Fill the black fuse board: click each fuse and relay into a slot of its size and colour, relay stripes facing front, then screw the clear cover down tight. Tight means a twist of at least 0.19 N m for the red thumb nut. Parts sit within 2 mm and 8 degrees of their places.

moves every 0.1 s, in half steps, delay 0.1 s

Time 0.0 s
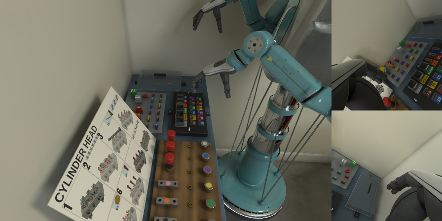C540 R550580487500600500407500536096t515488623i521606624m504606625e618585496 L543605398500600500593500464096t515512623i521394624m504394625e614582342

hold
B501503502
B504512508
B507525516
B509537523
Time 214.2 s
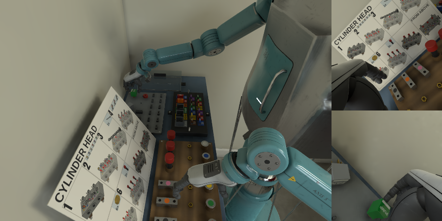C540 R460654470503599517401500514023t515520624i515573625m506544574e553589467 L525627316503600500600497492096t515512623i521394624m504394625e609601282

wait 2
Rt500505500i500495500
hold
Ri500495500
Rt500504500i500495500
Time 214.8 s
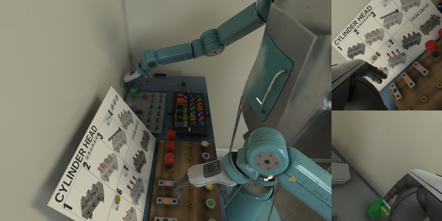C540 R460654470503599517401500514018t515524624i515569625m506544574e553589467 L525627316503600500600497492096t515512623i521394624m504394625e609601282

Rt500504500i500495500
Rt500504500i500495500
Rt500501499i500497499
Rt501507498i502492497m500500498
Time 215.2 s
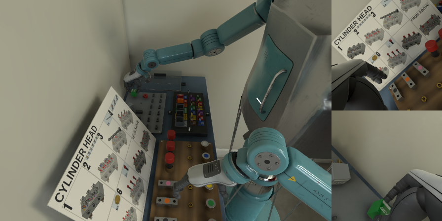C540 R460654470503599517401500514014t515526625i515566626m506544574e553589467 L525627316503600500600497492096t515512623i521394624m504394625e609601282

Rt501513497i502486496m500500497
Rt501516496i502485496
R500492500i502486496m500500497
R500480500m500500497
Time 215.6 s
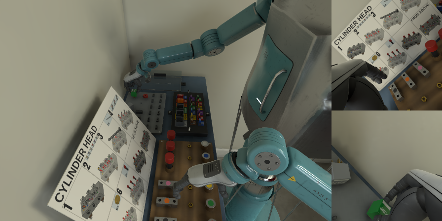C540 R460654470503599517401500514012t515527624i515565625m506544571e553589467 L525627316503600500600497492096t515512623i521394624m504394625e609601282

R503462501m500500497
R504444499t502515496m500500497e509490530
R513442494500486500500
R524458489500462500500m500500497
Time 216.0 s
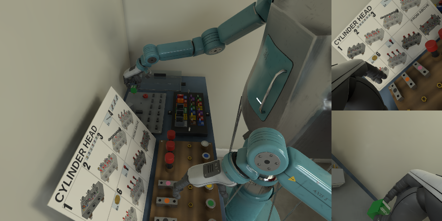C540 R461644470502599517401500513012t515527624i516565625m507544568e556587473 L525627316503600500600497492096t515512623i521394624m504394625e609601282

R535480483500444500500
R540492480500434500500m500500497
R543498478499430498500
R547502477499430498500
